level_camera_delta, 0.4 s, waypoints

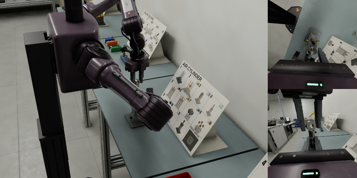R 15 787 1280, -32 -1 95, 95 0 32, 15. L 15 736 1281, 0 100 0, 75 0 66, 39. Base. Camera 966, 0 52 86, 100 0 0

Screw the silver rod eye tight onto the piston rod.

R500501500499500500485 L500500500500495500461 B500500500
